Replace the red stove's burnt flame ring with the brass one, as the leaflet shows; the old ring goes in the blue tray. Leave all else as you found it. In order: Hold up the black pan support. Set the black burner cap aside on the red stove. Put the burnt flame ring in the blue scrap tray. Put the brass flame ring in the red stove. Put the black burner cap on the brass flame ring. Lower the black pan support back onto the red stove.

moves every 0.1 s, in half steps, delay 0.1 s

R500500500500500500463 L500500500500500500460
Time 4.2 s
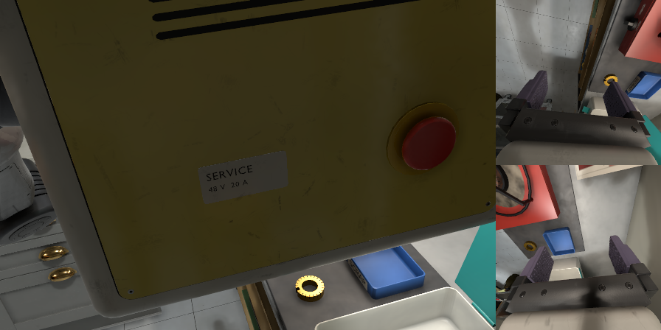C529 R579607464500600500597500524094e626555397 L469618432500600500597500523094e407576378

R496496505 L501500498500502500460
R490488515 L502500494500504500460
R478476535500502500500 L502502488500508500500
R462462554500504500500 L505502482500514500460
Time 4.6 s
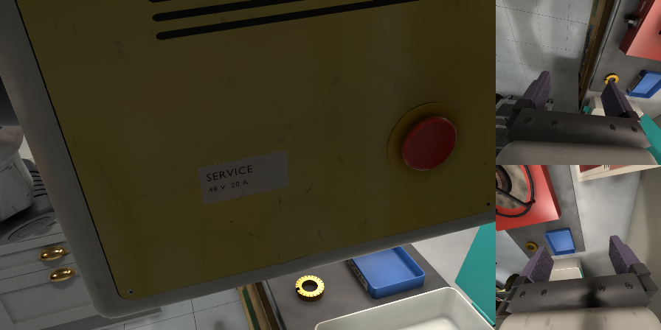C529 R577606466500600500597500523091e625555399 L469618431500600500598500522081e407576378

R445454565500504500500 L508504473500520500460
R433450564500504500500 L508504467500524500460
R419452555500506500500 L510506461500526500466
R407458542500508500500 L511506459500528500500
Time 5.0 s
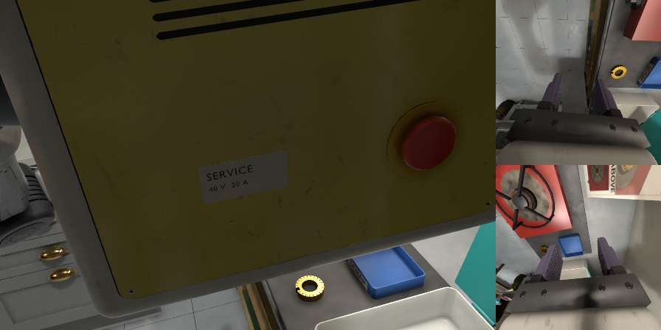C529 R566596479500600500598500520057e613556410 L470619425500600500600500507045e405577377

R396468520501508498500 L513506460500528500500
R391480499501508498500 L511506459500528500500
R392492480502510501500 L511506459498528499500
R394500464502510501500e447516516 L511506459498528499500
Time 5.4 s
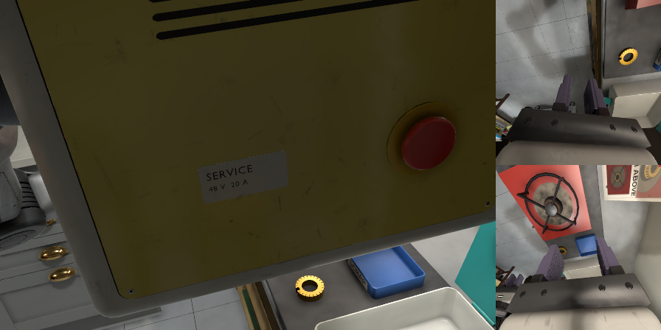C529 R544590482500600500599500514057e597558421 L473620417500600500599500486024e403577374

R398508453500508500500e458506516 L513504460500528500500
R400510449500508500500e456508513 L511504459500528500500
R402512448499508502500e455506513 L510504461500528500500
R403514446499508502500e451506511 L510506461500528500500
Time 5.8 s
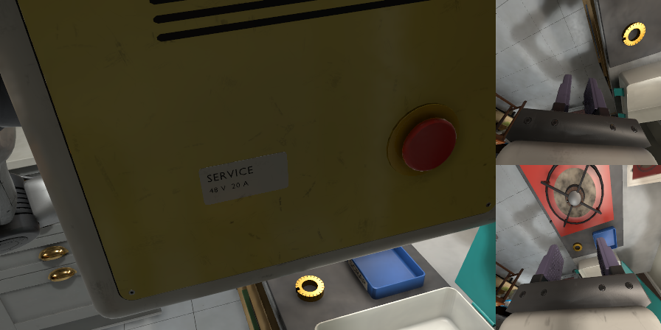C529 R522591473501600500600499507057e587560424 L475621408500600500594500466024e402578373

R404514444500508500500e443512508 L513506460500528500500
R402514443500508500500e438508511 L513506460500530500500
R401512445499508502500e436502512 L511504459498530499500
R402512448499508502500e430508505 L510504461498528499500
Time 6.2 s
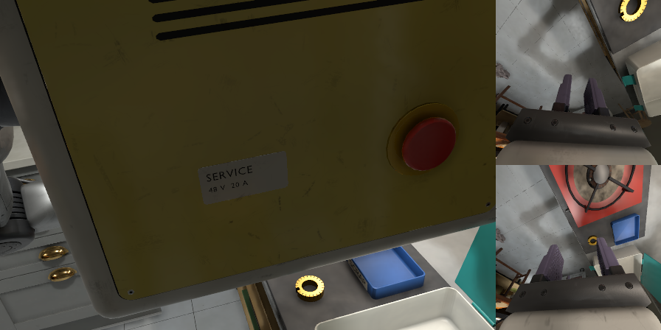C529 R501594461501600500600499502057e576562426 L478622400500600500585500447024e401578371

R403514446500508500500 L512504462500528500500
R402514443500508500500 L511506459500528500500
R405512447500508500500 L509504465500524500500
R412512451500506500500 L509504471500520500500
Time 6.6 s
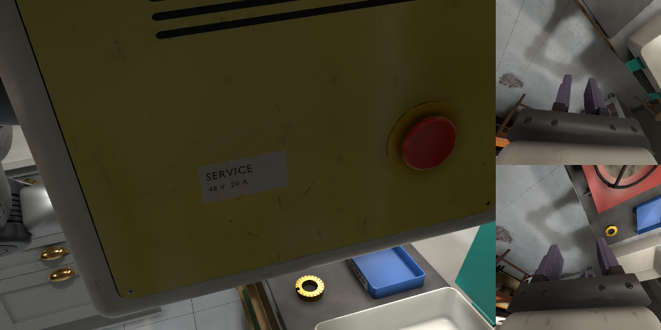C529 R481597450500600500600500495057e559565426 L480623391500600500572500431024e401578371

R431510461500504500500 L508502479500516500500
R454506474499504502500 L506502485500510500500
R477502487
R491500495
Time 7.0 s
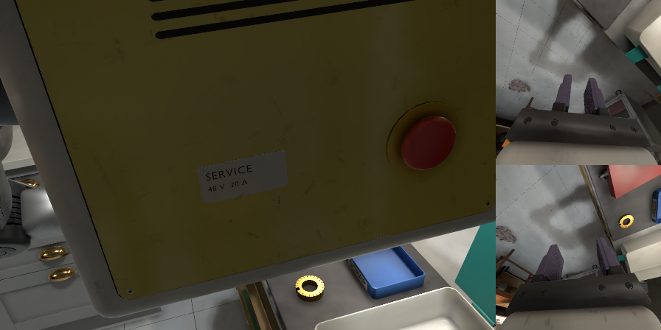C529 R468599443500600500600500492057e546567424 L481624387500600500565500424024e401579371

L500500500
hold
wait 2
R500502500e501490503 L500502500e499490502
Re502484501 Le500484500
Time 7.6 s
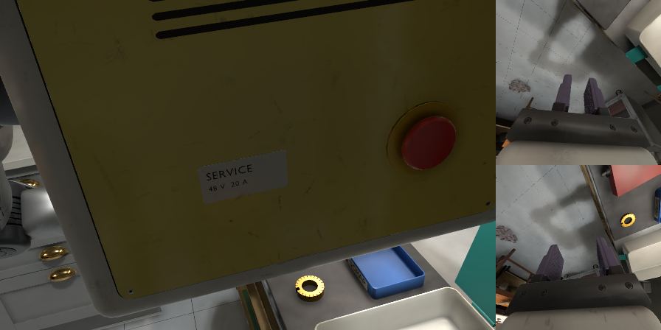C529 R467599443500600500600500492057e545567423 L481624387500600500565500424024e401579370

Re500480496 Le501478496
Re499480491 Le504476491
Re500476489 Le504472491
Re500474489 Le504472489
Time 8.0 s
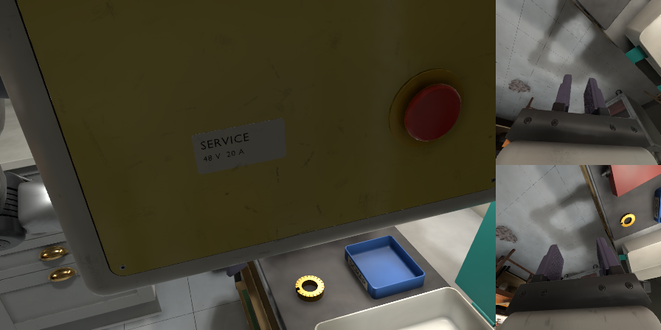C529 R467599443500600500600500492057e546563423 L481624387500600500565500424024e401575370

Re499472491 Le504470489
Re499470491 Le505470491
Re497472490 Le505470491
R500500500e497476490 L500500500e505474491
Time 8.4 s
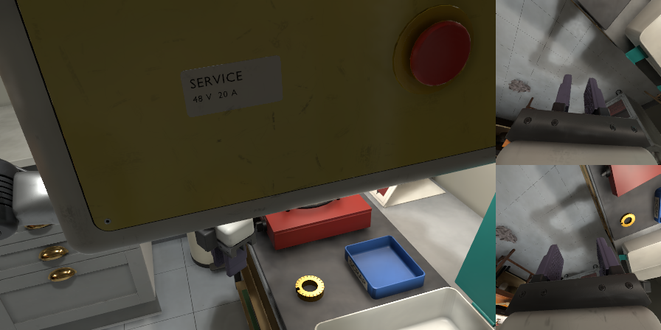C529 R467599443500600500600500492057e546557421 L481624387500600500565500424024e402568368

Re497480492 Le505478493
R500498500e498484495 L500498500e504482495
Re499488497 Le501488498
hold
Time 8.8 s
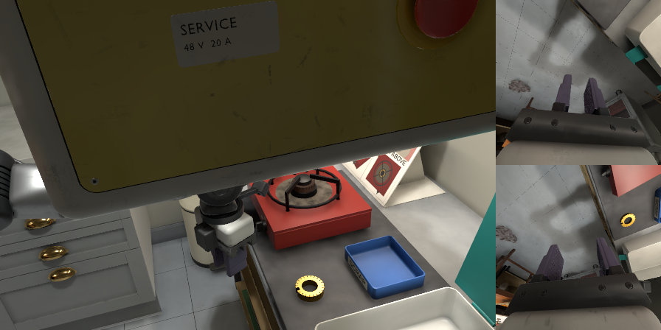C529 R467599443500600500600500492057e545553419 L481624387500600500565500424024e403563366

hold
hold
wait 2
B502500496
B507500488
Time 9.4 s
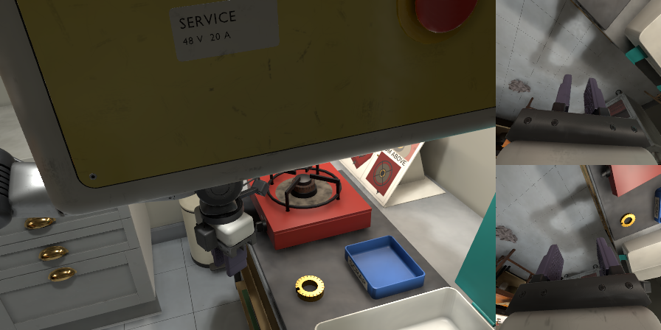C529 R467599443500600500600500492057e545552419 L481624387500600500565500424024e404563366

B512500479
B518500471
B523501463
B528502455
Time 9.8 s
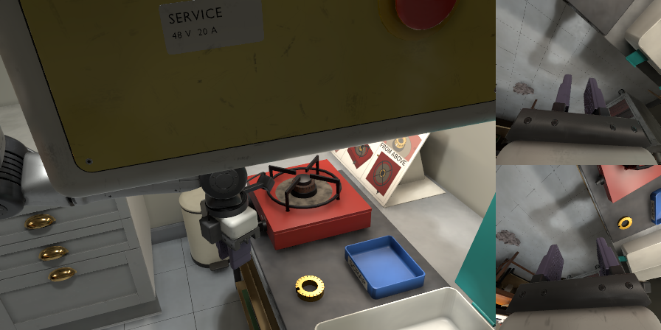C529 R472599449500600500599500487057e549552421 L484624393500600500561500421024e405563376

B533503448
B538505441
B543507435
B547510430
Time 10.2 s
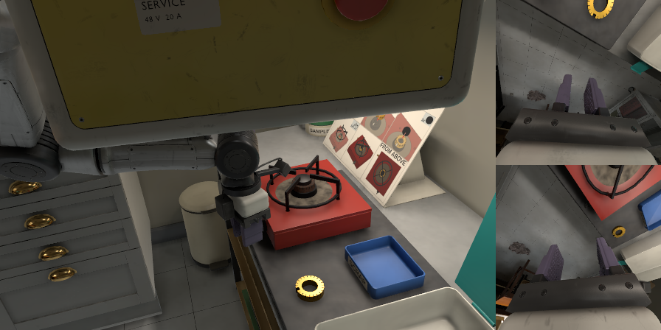C529 R487599465500600500596500472057e559552426 L490624408500600500548500412024e409563403

B550513426
B552517421
B554521418
B555525416
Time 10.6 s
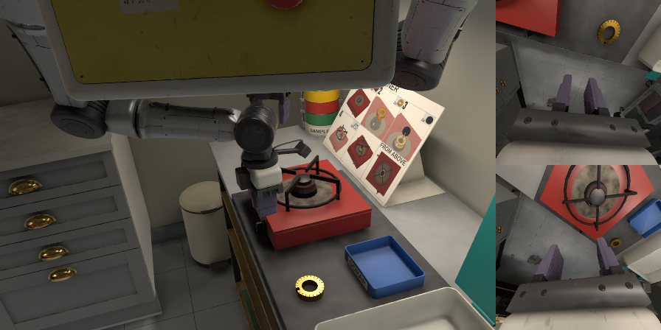C529 R508599486500600500588500452057e570552432 L499624429500600500528500404024e419563442

B554529415
B553532414
B551535415
B547538417
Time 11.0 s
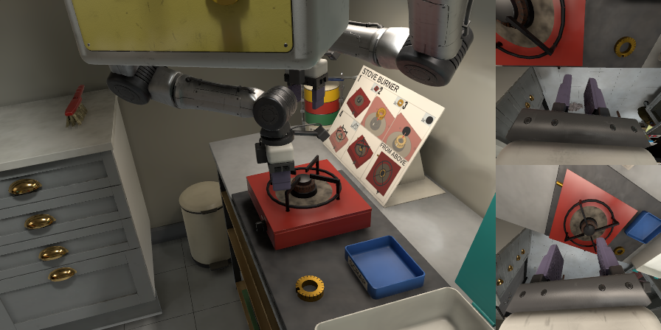C529 R532599503500600500573500432057e579552436 L508624451500600500504500400024e435563483

B542539419
B538539421
B534539426
B529538430
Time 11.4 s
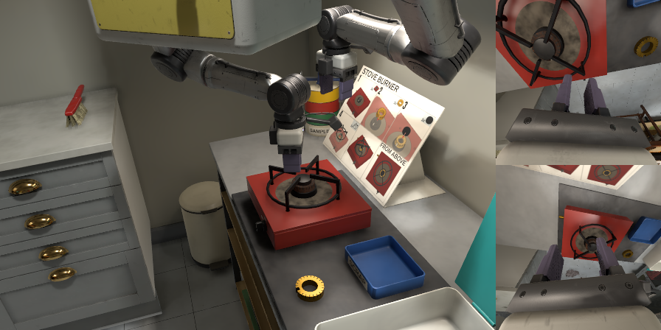C529 R552599513500600500555500416057e581552437 L517624468500600500480500402024e452563516

B524535436
B520532442
B516529449
B512525456
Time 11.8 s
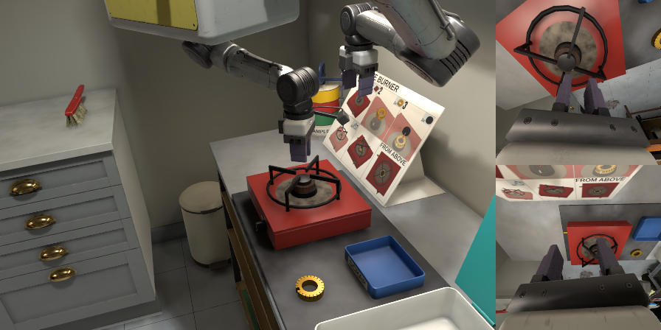C529 R565599516500600500538500407057e579552435 L522624478500600500462500408024e468563538

B509520464
B507516472
B505511480
B502506489
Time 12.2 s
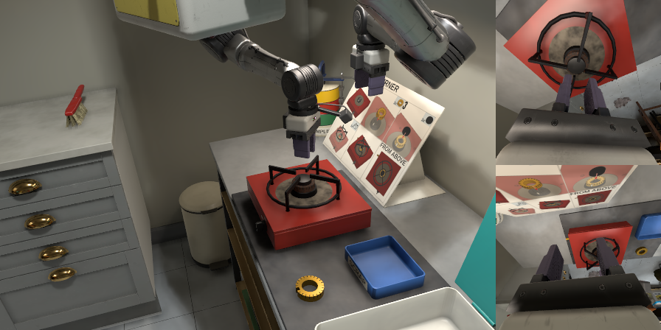C529 R572599515500600500527500404057e577552434 L525624483500600500452500413024e478563548

hold
hold
hold
hold
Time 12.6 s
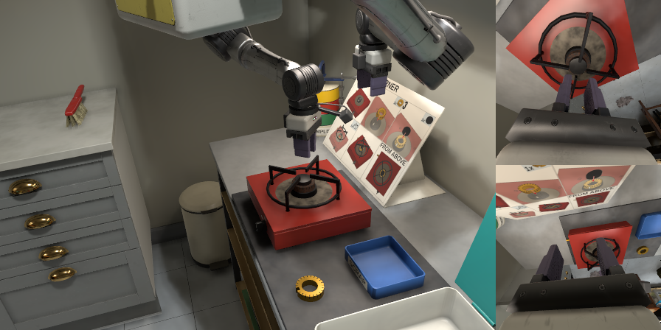C529 R573599515500600500526500403057e576552433 L525624483500600500450500413024e480563550

hold
L503510497
L511522493
L520540486500502500500
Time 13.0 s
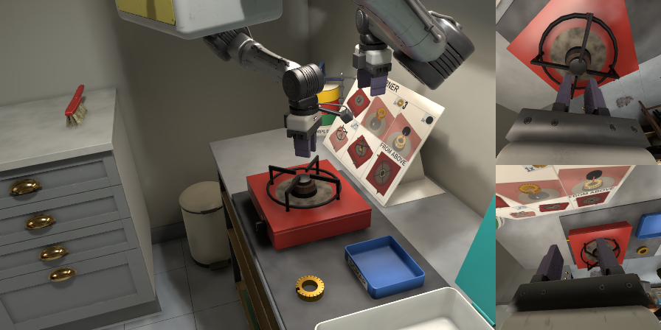C529 R573599515500600500526500403057e576552433 L526624483500600500450500413024e480563549

L527554480
L524558481
L516554487
L506542496500502500500
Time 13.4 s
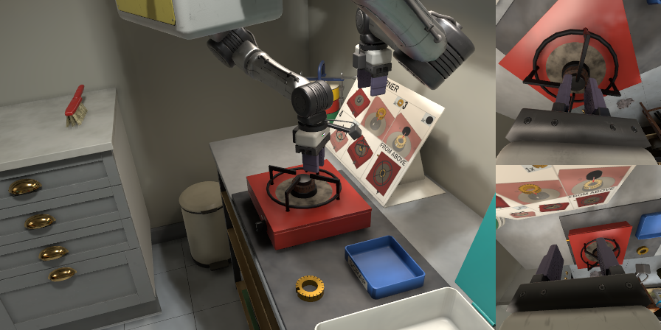C529 R573599515500600500526500403057e576552433 L530635480500600500449500414024e483566543

L502528501
L502514501
hold
hold
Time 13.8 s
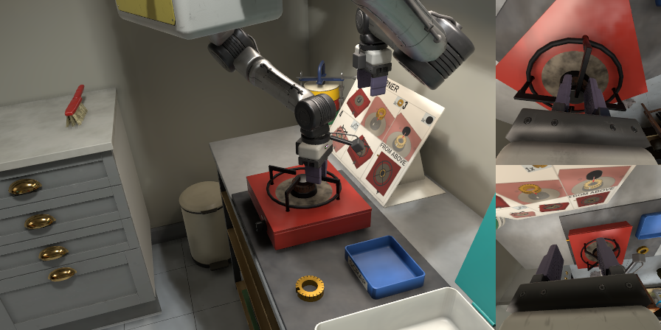C529 R573599515500600500526500403057e576552433 L531641479500600500448500414024e483568539

hold
L500500500500500500476
hold
hold
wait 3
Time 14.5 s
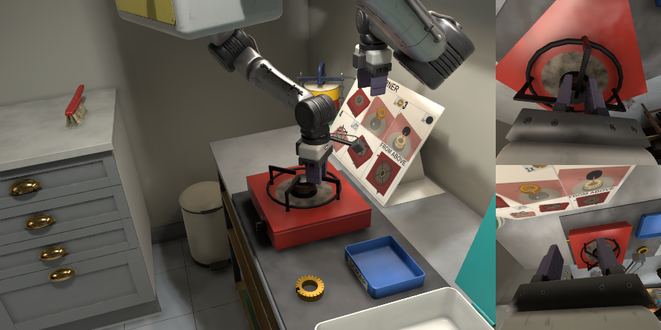C529 R573599515500600500526500403057e576552433 L531641479500600500448500414018e483568539

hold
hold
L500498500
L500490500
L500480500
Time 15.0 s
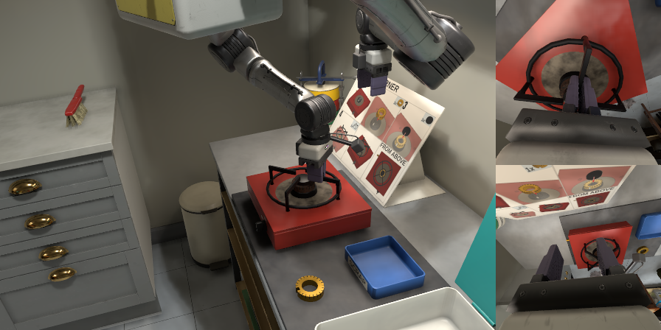C529 R573599515500600500526500403057e576552433 L531641479500600500448500414006e483568539

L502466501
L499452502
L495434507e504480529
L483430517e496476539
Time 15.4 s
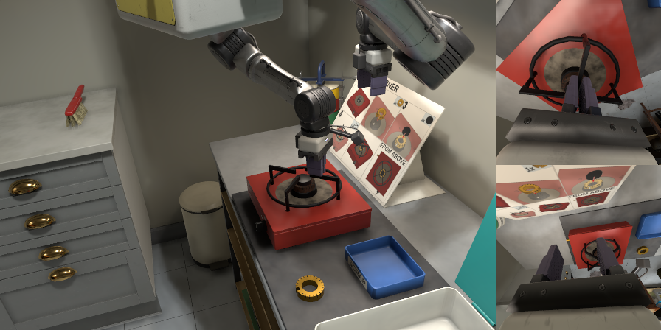C529 R573599515500600500526500403057e576552433 L531635479500600500448500414007e483567542

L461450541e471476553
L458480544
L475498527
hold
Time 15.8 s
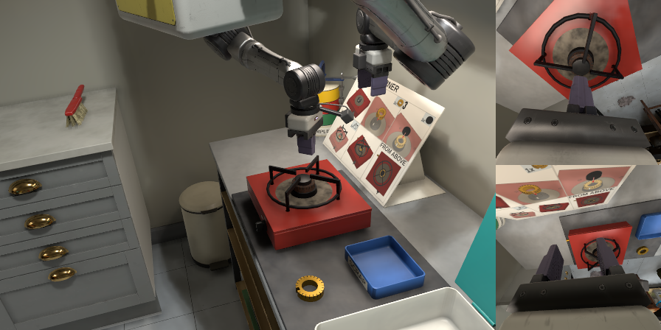C529 R573599515500600500526500403057e576553433 L525624486500600500448500414000e479562551

hold
L504506495500500500524
L509512488
L520524476
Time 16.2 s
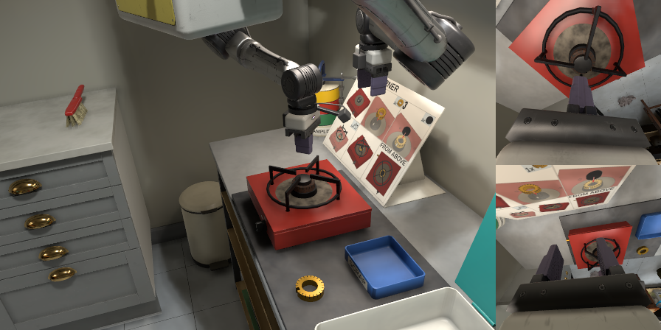C529 R573599515500600500526500403057e576552433 L525625486500600500448500414000e478562551

L528534470
L526540471
L519544477
L512544485
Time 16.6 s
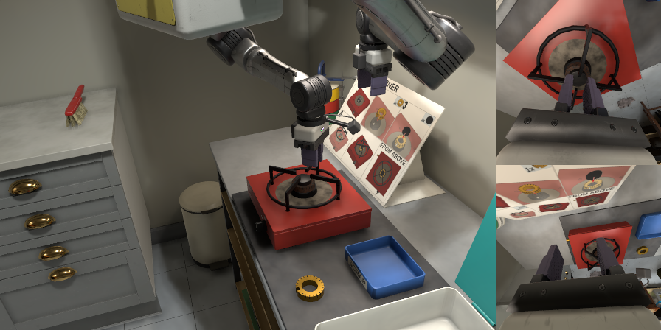C529 R573599515500600500526500403057e576552433 L530631481500600500448500414024e482565544

L505540493
L500532500
L500524500
L500512500
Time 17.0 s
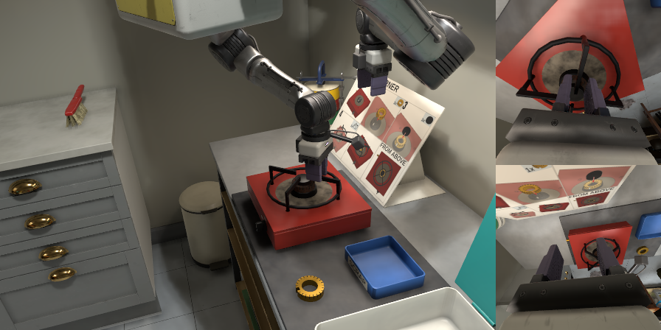C529 R573599515500600500526500403057e576552433 L531640479500600500448500414024e483568540

R500500500
hold
hold
L502500501500498500476
hold
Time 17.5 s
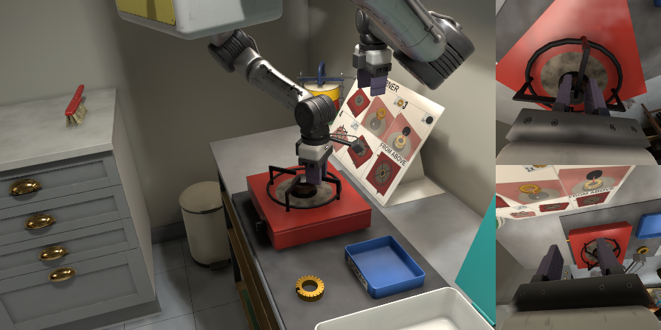C529 R573599515500600500526500403057e576552433 L531641479500600500448500414024e483568539

L500500500500500500500
hold
hold
hold
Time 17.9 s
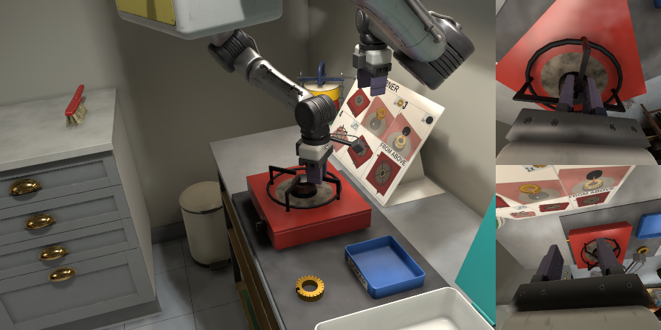C529 R573599515500600500526500403057e576552433 L531641479500600500449500414013e483568539

hold
hold
L501498498
L501490498
L501480498
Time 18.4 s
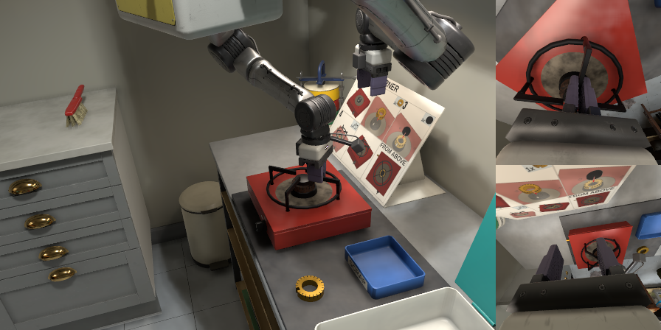C529 R573599515500600500526500403057e576552433 L531641479500600500449500414006e483568539

L501466498
L500454500
L495436507e506480530
L485424518
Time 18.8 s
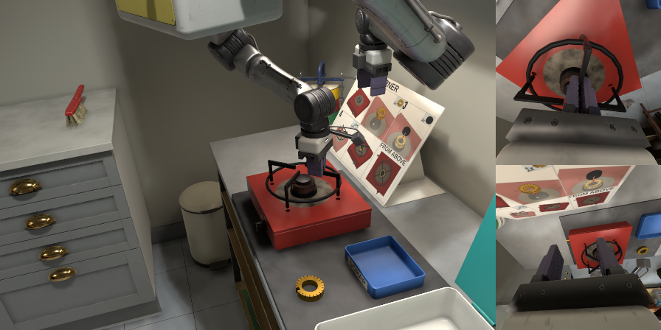C529 R573599515500600500526500403057e576552433 L531635479501600500449500414006e483567541

L463442541
R498500499 L439474565
R488502493 L428496577
R473502486 L427500579
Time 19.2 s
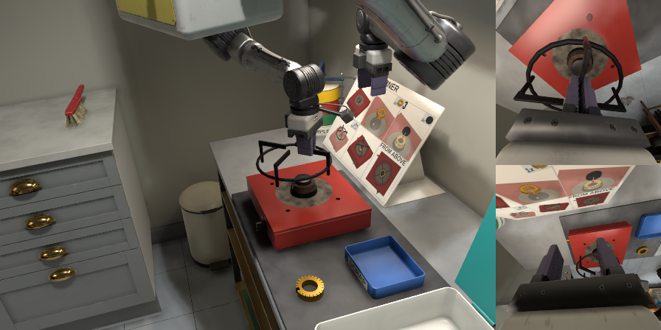C529 R573599515500600500526500403057e576553433 L524624486501600500449500414006e477562552

R452504469 L428502575e424462559
R432506455 L426502577e423458556
R416508446 L426502577e422454552
R408508444 L426502577e423452546
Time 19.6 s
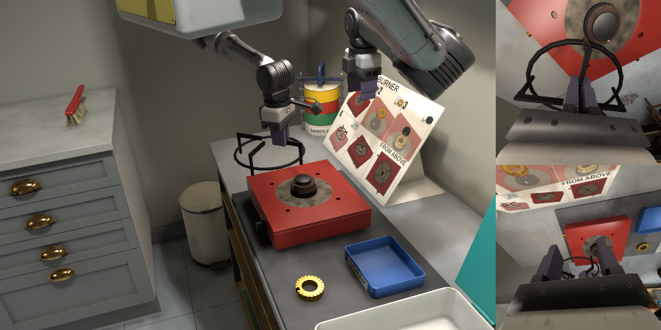C529 R563599509500600500526500403057e575557428 L509625503501600500449500414006e460555565

R407508441 L432502572
R408508439500502500500 L442502563501500503500
R405510440 L457500546
R407516441e468530471 L474498529
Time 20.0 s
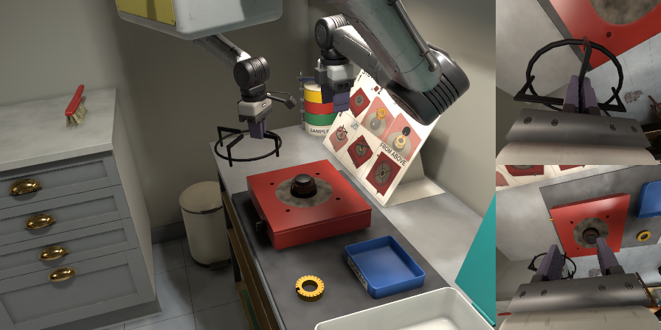C529 R544601497500600501525501403057e569564420 L495626518500600500449500414006e445545573

R417536447497500501500 L489498513
R432558455
R453584471
R476600484
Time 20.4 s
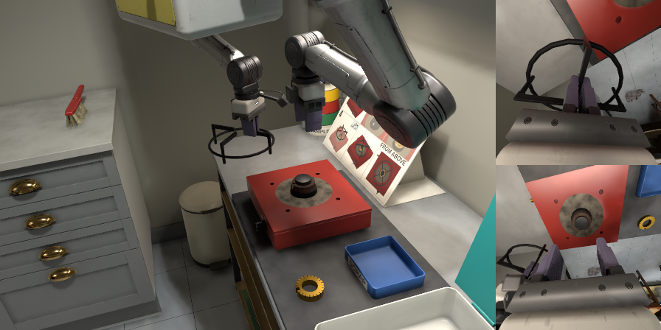C529 R526608486500600500525500403057e562571413 L491626522500600500449500414006e441542575

R493602495e477514487
R498592499e482508495
R500568500
R500542500
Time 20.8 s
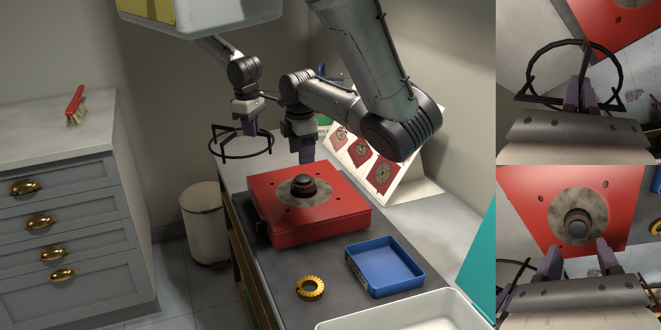C529 R523629484500600499525500403057e556574410 L491626522500600500449500414006e441542575

R500520500
hold
hold
hold
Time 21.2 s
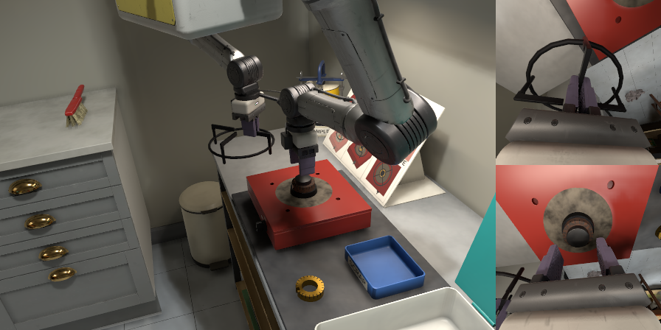C529 R523635484500600500525500403057e555575410 L491626522500600500449500414006e441542575

R502508501
R502520501
R502534501
R501540503
R502536501
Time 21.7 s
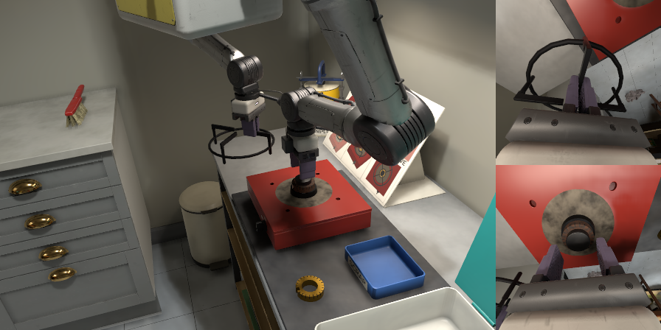C529 R523639484500600500525500403057e554576410 L491626522500600500449500414006e441542575

R500526500
hold
R499504502
hold
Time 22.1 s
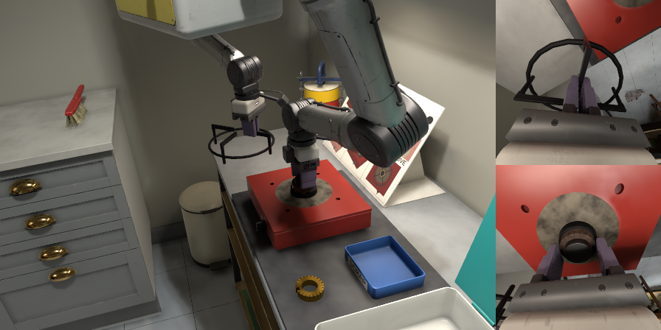C529 R523644484500600500525500403057e552576411 L491626522500600500449500414006e441542575

hold
R500500500500502500460
R500500500500502500460
R500500500500500500460
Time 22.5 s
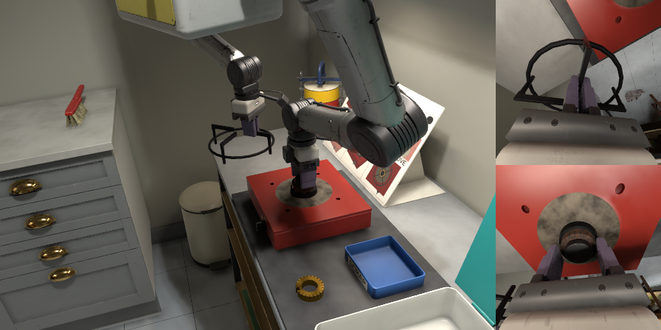C529 R523645484500600500524500403057e551576411 L491626522500600500449500414006e441542575

hold
hold
hold
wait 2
R500500500500500500460
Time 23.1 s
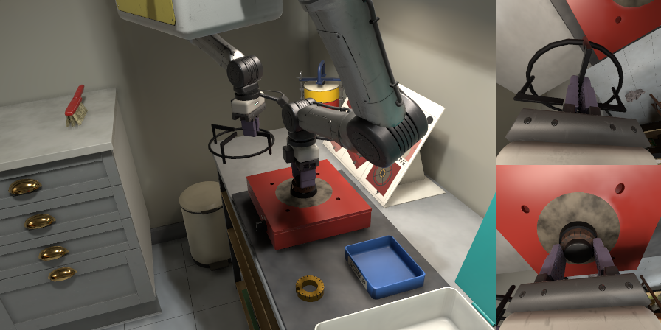C529 R523645484500600500524500403044e551576411 L491626522500600500449500414006e441542575

R500500500500500500490
R500498500500500500490
R500486500500500500490
R501476496e515496495
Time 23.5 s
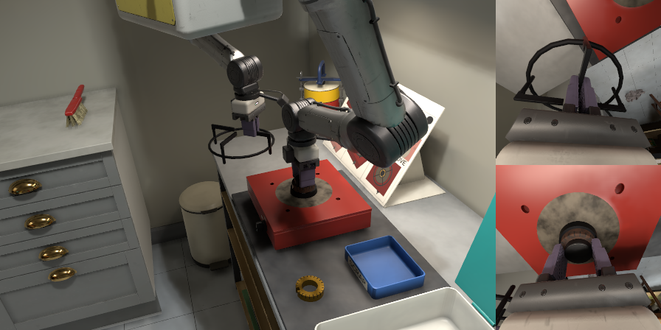C529 R523644484500600500524500403043e551576411 L491626522500600500449500414006e441542575

R507474477e522494476
R512478451e525494452
R519488422e528490425
R526500405500500500500e530488411
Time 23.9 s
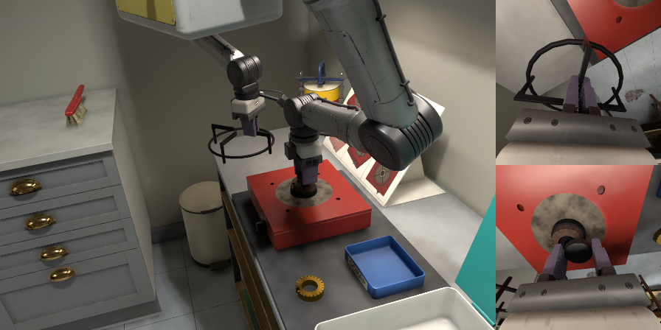C529 R525639477500600500524500403043e555575406 L491626522500600500449500414006e441542575

R525520407e522488414
R520540424e510490435
R510550457e496498466
R503550486e489506494
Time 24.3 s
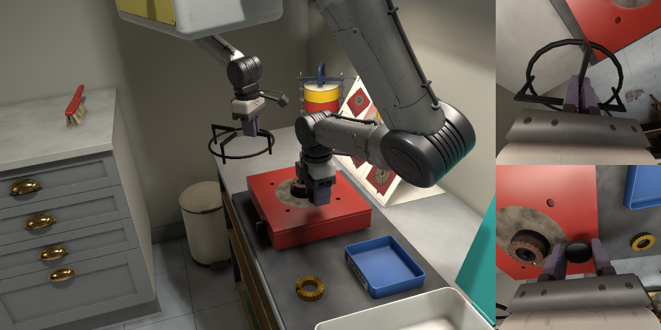C529 R529645459500600500524500403043e559573389 L491626522500600500449500414006e441542575

R499540502e488508508
R499526502e491504507
R500512500e495502502
L500498500
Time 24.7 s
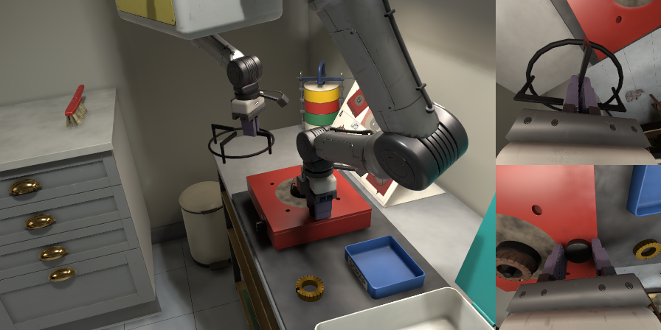C529 R529652459500600500524500403043e557574389 L491626522500600500449500414006e441542575

hold
hold
R500502500500500500530
hold
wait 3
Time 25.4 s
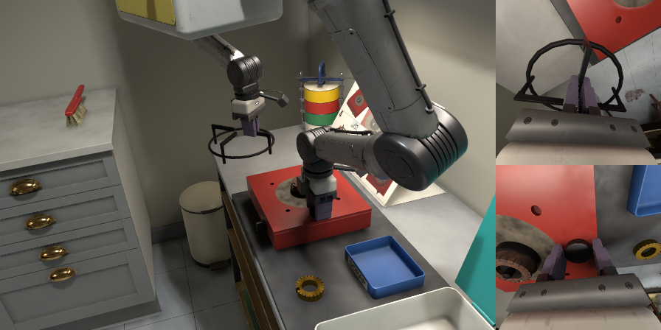C529 R529652459500600500524500403050e557574389 L491626522500600500449500414006e441542575

hold
hold
hold
R500494500
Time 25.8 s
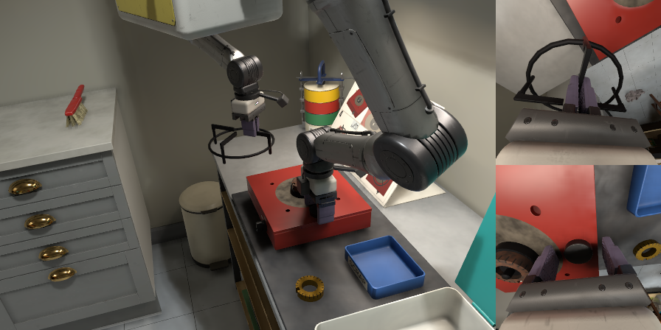C529 R529652459500600500524500403073e557574389 L491626522500600500449500414006e441542575

R500482500
R500462506
R499440515
R491440540e509496527
